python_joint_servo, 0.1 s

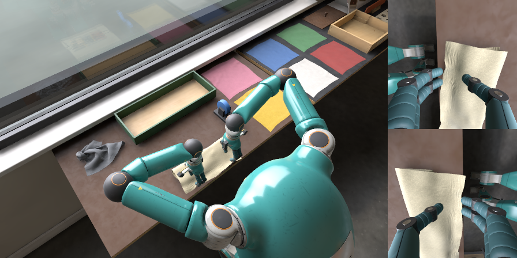R joints 114 58 -83 132 -90 80 99, 359 -86 61, 0 0 -100, -100 -1 0, 33, tips 0 -26 145, 12 24 147, -12 25 147. L joints 116 64 -87 133 -89 76 94, 365 113 57, -1 -1 -100, 100 0 -1, 36, tips 0 27 146, 12 -26 147, -12 -26 147. Torso joints 371. Base. Camera -69 425 1119, 49 -35 -80, -61 -79 -2
right.servo_j([1.994, 1.008, -1.442, 2.300, -1.567, 1.402, 1.719])
right.gripper.move(0.033)
right.move_thumb(0.000, -0.026, 0.145)
right.move_index(0.012, 0.024, 0.147)
right.move_middle(-0.012, 0.025, 0.147)
left.servo_j([2.029, 1.114, -1.522, 2.321, -1.554, 1.327, 1.648])
left.gripper.move(0.036)
left.move_thumb(0.000, 0.027, 0.146)
left.move_index(0.012, -0.026, 0.147)
left.move_middle(-0.012, -0.026, 0.147)
torso.move(0.371)
base.move(0.000, 0.000, 0.000)

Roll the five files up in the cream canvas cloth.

right.servo_j([2.004, 0.991, -1.434, 2.271, -1.550, 1.410, 1.708])
right.gripper.move(0.035)
right.move_thumb(0.000, -0.027, 0.145)
right.move_index(0.012, 0.026, 0.147)
right.move_middle(-0.012, 0.026, 0.147)
left.servo_j([2.038, 1.107, -1.513, 2.309, -1.538, 1.335, 1.642])
left.gripper.move(0.040)
left.move_thumb(0.000, 0.029, 0.146)
left.move_index(0.012, -0.028, 0.147)
left.move_middle(-0.012, -0.028, 0.147)
